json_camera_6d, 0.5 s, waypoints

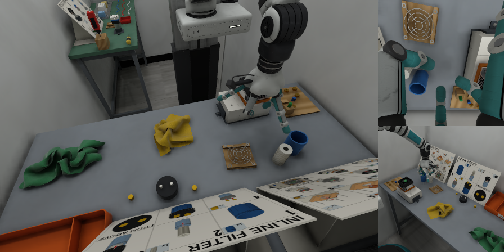R 213 -54 563, 5 64 77, 65 -60 46, 46, tips 0 -28 134, 111 -36 131, 19 26 135, -20 27 136, -111 -36 131. Base. Camera 578, -6 -64 -76
{"arm": {"position": [0.213, -0.054, 0.563], "rotation": [-0.757, -0.474, 0.450, 0.651, -0.604, 0.459], "gripper": 0.046, "thumb": [0.000, -0.028, 0.134], "index": [0.111, -0.036, 0.131], "middle": [0.019, 0.026, 0.135], "ring": [-0.020, 0.027, 0.136], "little": [-0.111, -0.036, 0.131]}, "base": [0.000, 0.000, 0.000]}

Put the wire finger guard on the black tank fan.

{"arm": {"position": [0.202, 0.039, 0.581], "rotation": [-0.348, -0.707, 0.616, 0.936, -0.296, 0.188], "gripper": 0.039, "thumb": [0.000, -0.028, 0.133], "index": [0.113, -0.036, 0.129], "middle": [0.015, 0.022, 0.132], "ring": [-0.016, 0.022, 0.132], "little": [-0.113, -0.036, 0.129]}, "base": [0.000, 0.000, 0.000]}
